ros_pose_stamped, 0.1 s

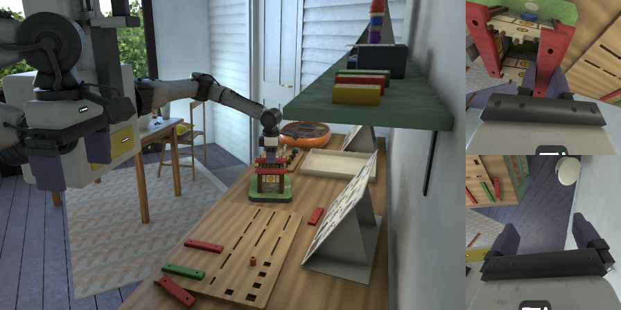R 312 -413 501, 0 0 -100, 0 -100 0, 94. L 426 572 166, 0 0 -100, 17 -98 0, 27. Base. Camera 664 -821 690, -26 91 -34, 96 27 -2
right_pose: {position: {x: 0.3118, y: -0.4134, z: 0.5010}, orientation: {x: 1.000, y: 0.000, z: 0.000, w: 0.000}}
right_gripper: {position: 0.0940}
left_pose: {position: {x: 0.4256, y: 0.5720, z: 0.1656}, orientation: {x: 0.996, y: 0.087, z: 0.000, w: 0.000}}
left_gripper: {position: 0.0269}
base: {forward: 0.0000, left: 0.0000, turn_left: 0.000}

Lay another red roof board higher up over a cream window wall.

left_pose: {position: {x: 0.4267, y: 0.5716, z: 0.1630}, orientation: {x: 0.996, y: 0.087, z: 0.000, w: 0.000}}
left_gripper: {position: 0.0009}
base: {forward: -0.0001, left: 0.0000, turn_left: 0.000}
